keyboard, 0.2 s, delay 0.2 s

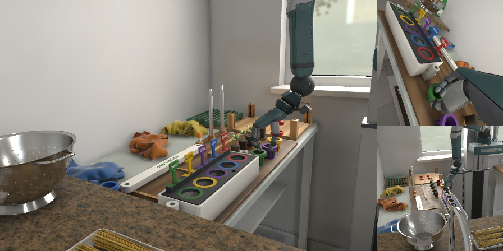R 245 350 985, 0 100 0, -99 0 13, 19, tips 15 30 125, 21 64 125, 4 64 125. Base. Camera 427, -1 26 97, 100 4 0

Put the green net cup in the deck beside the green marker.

> f1 x16 thumb 0 3 0 index 0 -4 0 middle 0 -5 0
